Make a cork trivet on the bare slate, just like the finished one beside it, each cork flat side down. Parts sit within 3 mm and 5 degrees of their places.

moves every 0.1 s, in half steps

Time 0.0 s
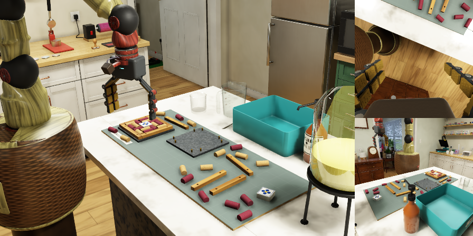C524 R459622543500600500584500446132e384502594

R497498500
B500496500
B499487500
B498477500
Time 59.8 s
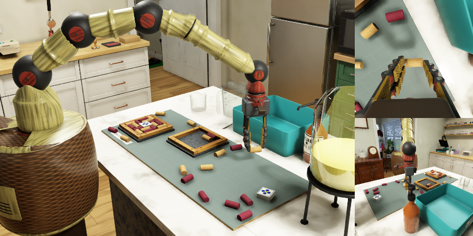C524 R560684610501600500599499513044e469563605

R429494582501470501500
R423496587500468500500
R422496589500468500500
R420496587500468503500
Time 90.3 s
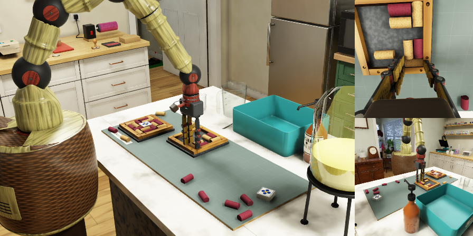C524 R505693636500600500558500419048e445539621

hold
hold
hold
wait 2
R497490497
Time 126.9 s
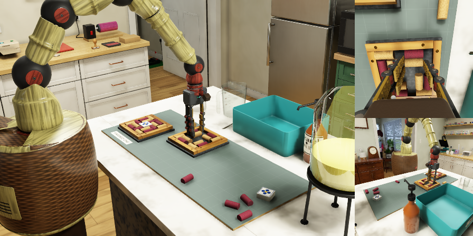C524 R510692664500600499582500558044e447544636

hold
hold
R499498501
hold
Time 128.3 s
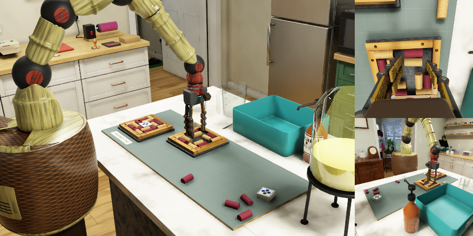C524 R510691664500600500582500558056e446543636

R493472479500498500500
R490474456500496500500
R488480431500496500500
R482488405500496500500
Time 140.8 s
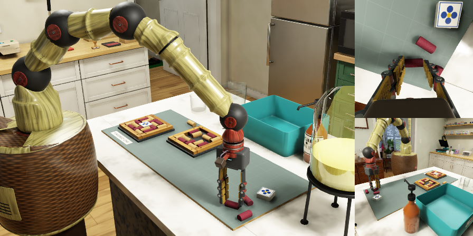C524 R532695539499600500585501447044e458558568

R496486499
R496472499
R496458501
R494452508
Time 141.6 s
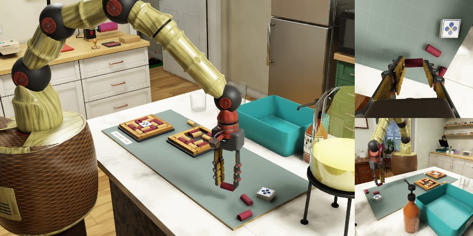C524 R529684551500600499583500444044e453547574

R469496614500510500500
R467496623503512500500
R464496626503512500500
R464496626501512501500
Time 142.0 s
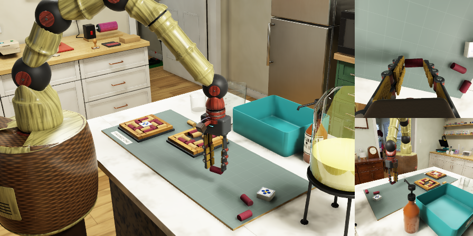C524 R522684579500600499577499437044e450540588

R465496624501512501500
R464498626503512500500
R465496627503512500500
R465496627503512500500
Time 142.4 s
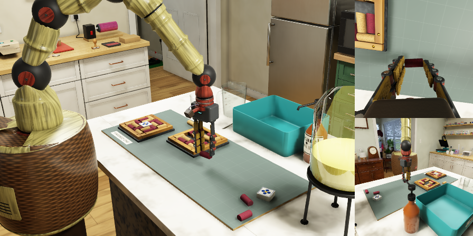C524 R515684606500600499571499430044e447536603

R467496626503512500500
R465496627503510500500
R465496627503510500500
R465496624501512501500
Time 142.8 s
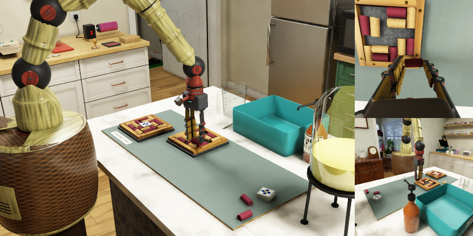C524 R508684634500600499565499424044e443534618

R467496620501512501500
R469498614503510500500
R474500593503508500500
R481500569503506500500
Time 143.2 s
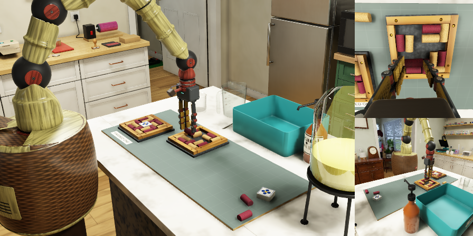C524 R502685657500600499559499419044e440535630

R490504541503504500500
R494508520
R497506506
R497502500
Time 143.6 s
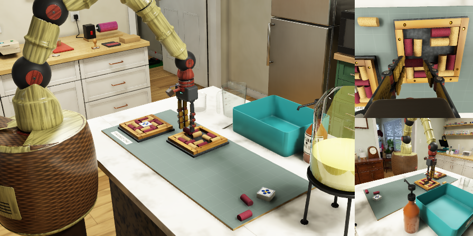C524 R501687661500600500558500419044e440537634

R497500500
hold
hold
hold
hold
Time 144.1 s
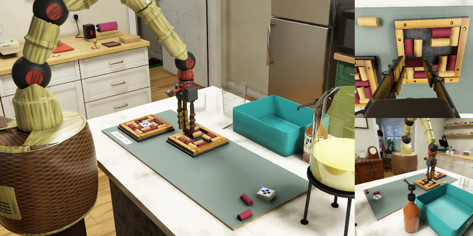C524 R501687661500600500558500419044e440537634

R499500499500502500500
R499504499
R496508499
R496508499
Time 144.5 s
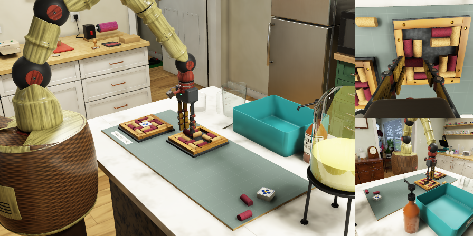C524 R501689661500600500558500418044e441538634

R496508499
R496508501
R496508501
R496506501
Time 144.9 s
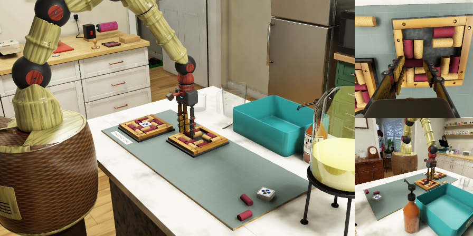C524 R501691661500600500558500418044e442540635

R497504500499500499512
R497502500
R497500500
hold
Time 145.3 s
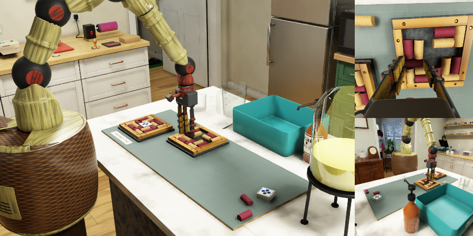C524 R501693662500600499558499418045e442540635

hold
hold
hold
R496498499
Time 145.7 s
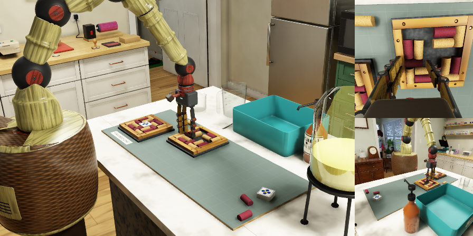C524 R501693662500600499558499418056e442540635

hold
hold
R499494499
R497490500
R497484503
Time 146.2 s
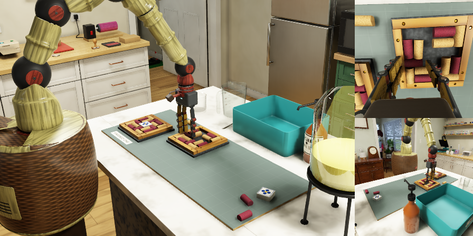C524 R501692661500600499558499418056e442540635

R500476511
R501472527
R504474555500502500500
R509482584500504500500
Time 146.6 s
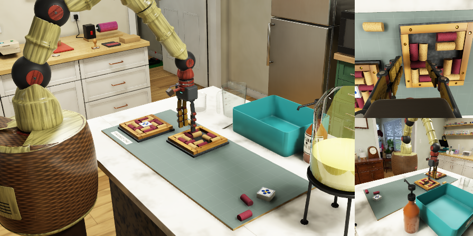C524 R502688668500600499557499418056e441539638

R512490606500504500500
R513496613500504500500
R511498602501504499500
R508502579503504500500
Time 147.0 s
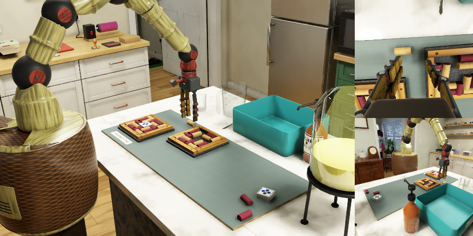C524 R505687691500600499554499416056e441545650

R504504547
R501506521
R499504507
R497504500
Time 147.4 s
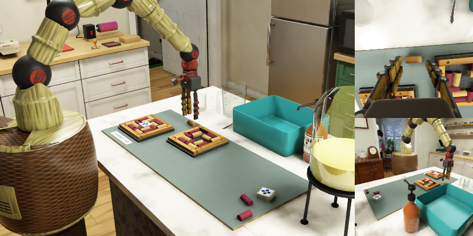C524 R506689698500600499554500416056e443549654

hold
hold
hold
hold
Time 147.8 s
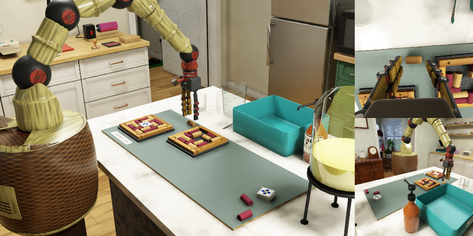C524 R506689699500600500554500416056e443549654

R496508499
R494518500
R494522500
R497518500500500500484
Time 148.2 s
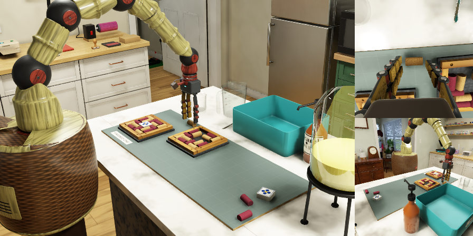C524 R506694699500600500554500416056e444552655

R496512499
hold
R499496499
hold
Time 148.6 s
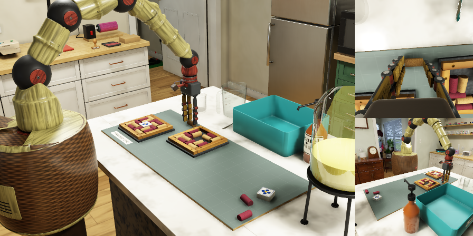C524 R506695698500600500554500416045e444553655

R497496500
hold
hold
hold
R497486500
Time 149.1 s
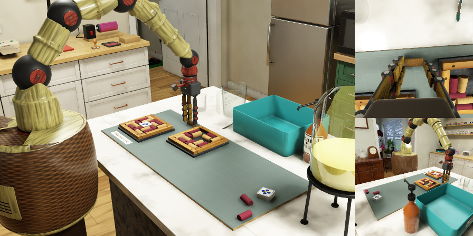C524 R506695699500600500554500416044e444553655

R499472499
R499458496
R499454490
R506458472500498500500
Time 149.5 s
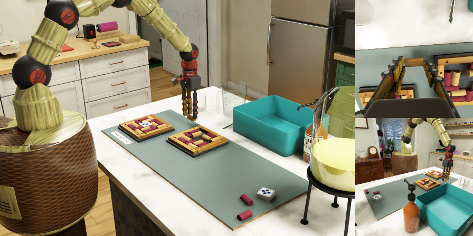C524 R506687697500600500554500416044e442548653

R515468449
R525482422500496500500
R530492408
R529498413500496500500
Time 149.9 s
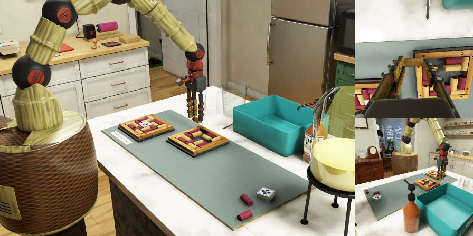C524 R512684680500600501556501417044e444544644

R522502428499496499500
R512508455497496500500
R504508479
R500506492
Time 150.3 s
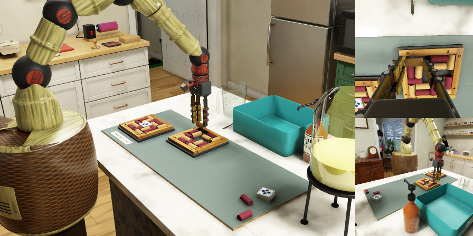C524 R515686672499600500558500419044e447544639

R497502497
hold
hold
hold
hold
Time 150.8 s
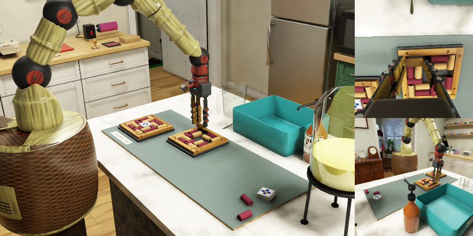C524 R515687671500600500558500418044e447545639

R499500499
R497504497501500499500
R496508499
R496506499
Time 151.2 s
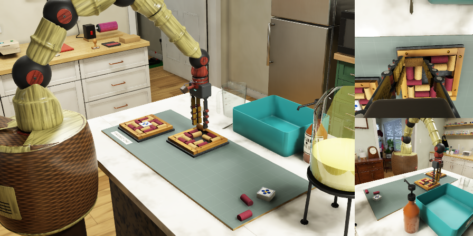C524 R515688671500600500558500418044e447545639

R496506499
R497506500
R497508500
R497508500
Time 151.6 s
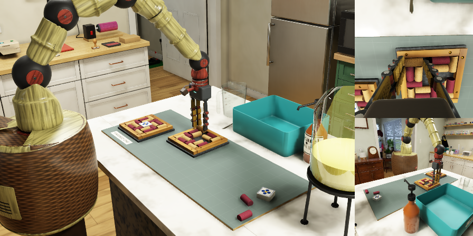C524 R515690671500600500558500418044e448547639

R496508501
R497506500
R496502499500500500512
R496500499
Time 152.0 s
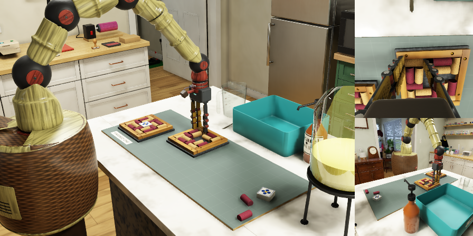C524 R515693671500600500558500418044e449548640

hold
hold
hold
hold
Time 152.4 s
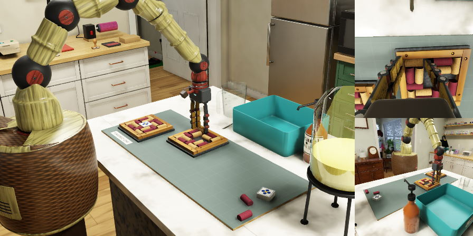C524 R515693671500600500558500418057e449548640

hold
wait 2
R499490499
R499484499
R499476490
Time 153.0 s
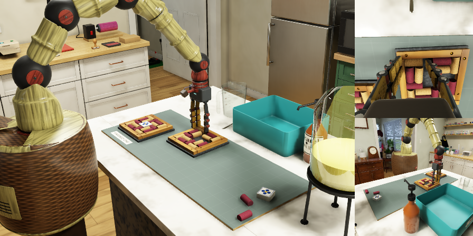C524 R515691671500600500558500418056e449547639

R500472477
R507474453500502500500
R515478429500504500500
R521488404500504500500
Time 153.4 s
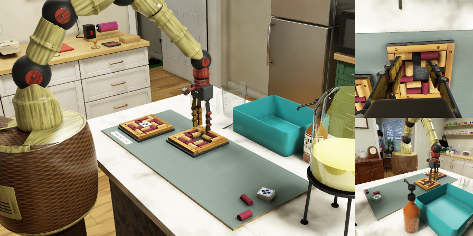C524 R517687662500600500557500418056e448544633

R525494386500504500500
R525496377499506499500
R526496376499506499500
R525498377499506499500
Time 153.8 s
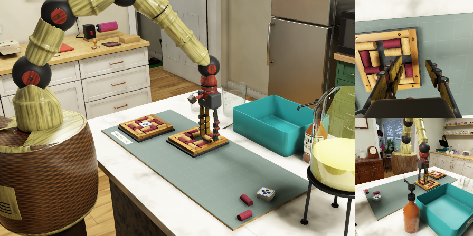C524 R524686636500600501554501416056e451542620

R525498374497506500500
R525496374497506500500
R528496374500506500500
R528496374499506499500
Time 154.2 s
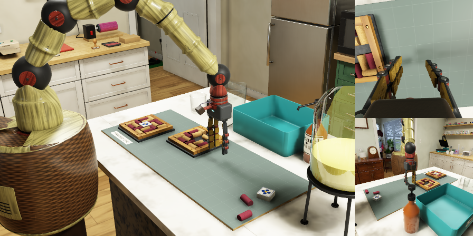C524 R530687608500600501550501413056e455544605

R525496374497506500500
R524496376497506500500
R526496376499506499500
R526496376499506499500
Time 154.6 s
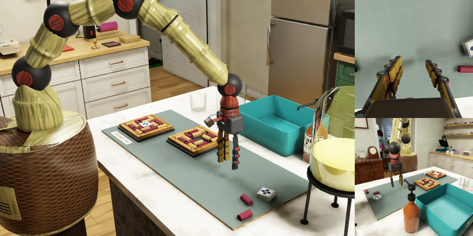C524 R536687581500600501546501411056e458548590

R525496377497506500500
R525498380497506500500
R522498388499506499500
R518500410499506499500
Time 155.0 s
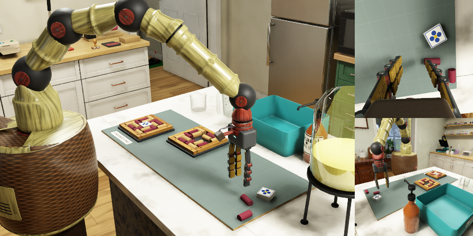C524 R542687554499600501542501409056e460555577

R512500432
R506504460
R502506482
R499506496
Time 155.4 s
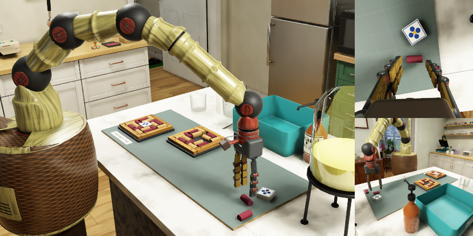C524 R544688544499600501540501408056e462560571

R499504499
hold
hold
hold
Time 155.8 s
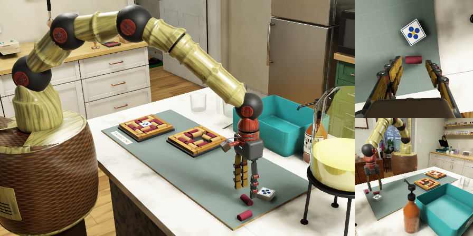C524 R544689544500600500540500408056e462561571

hold
R496508501500502500500
R494520500
R494524500
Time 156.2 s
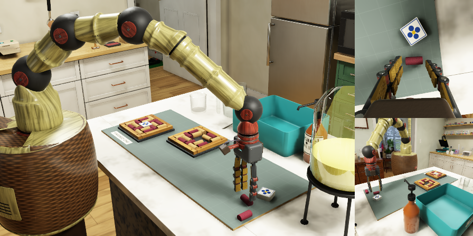C524 R544693544499600500539500408056e463562571

R497518500501500499484
R496510501
R494502500
hold
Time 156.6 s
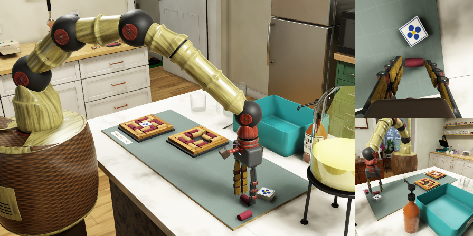C524 R544695544500600501539501408054e463564571

hold
hold
hold
hold
hold
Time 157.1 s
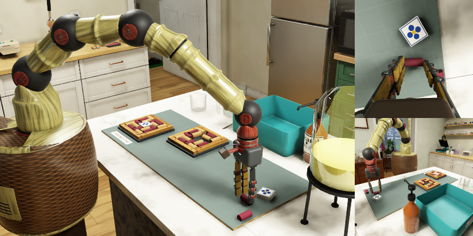C524 R544695544500600501539501408044e463564571

R497486500
R497474500
R497458500
R494452506500502500500
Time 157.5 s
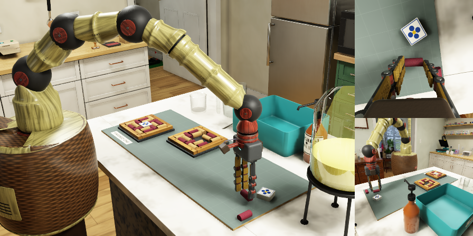C524 R544691544500600501539501408044e462561571

R491454523500508500500
R487468544500514500500
R483482571500522500500
R478490595500530500500
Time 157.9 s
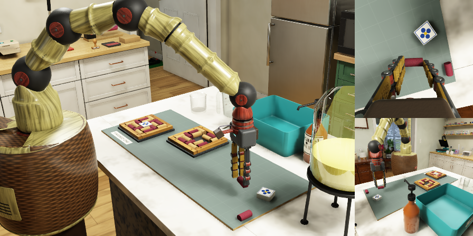C524 R542684554500600500529500404044e459553577

R474496610500536500500
R471496619501540501500
R468496621501540501500
R468496621501540501500
